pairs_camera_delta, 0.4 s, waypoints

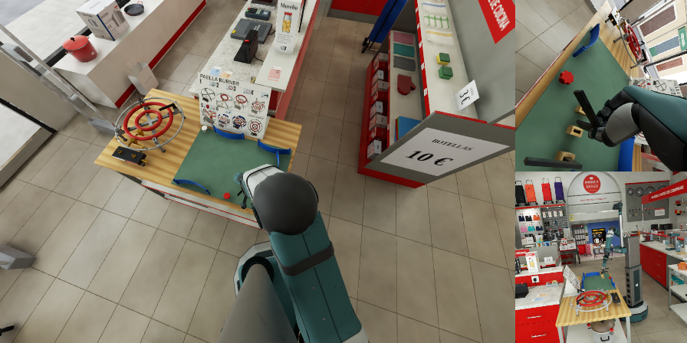R -51 59 856, 31 25 92, -76 -51 40, 0, tips 15 30 125, 20 44 117, 5 44 115. Base. Head 77 66. Camera 921, 0 -41 -91

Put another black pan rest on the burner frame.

position x=-12 y=+9 z=-18 rotation rx=-17.2 ry=+5.1 rz=+26.6 thumb thumb_x=+3 thumb_y=+30 thumb_z=-12 index index_x=+0 index_y=-12 index_z=-7 middle middle_x=+2 middle_y=-9 middle_z=-7 | base forward=+0 left=+0 turn_left=+0.0
